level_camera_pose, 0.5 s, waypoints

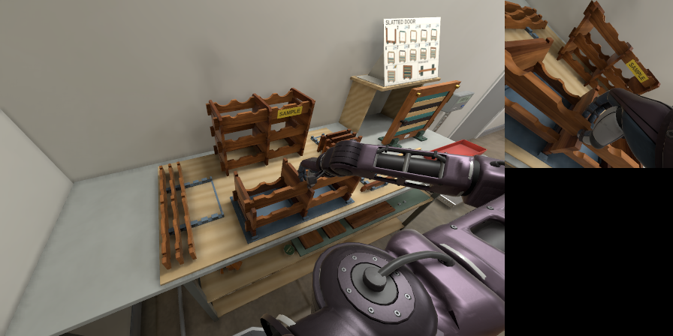R 172 423 399, 6 100 4, -33 -2 94, 19, tips 12 24 104, 19 56 105, 4 56 105, -8 34 51, -18 31 50. Base. Head -42 42. Camera 1417, 0 67 74, 100 0 0
R543606350506600504467498594019t500500500i500500500m500500500r500500500l500500500 B500500500 E500500

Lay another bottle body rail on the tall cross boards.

R524595351505600504452499588000t502511497i500494498m501494498r500500503l500501498
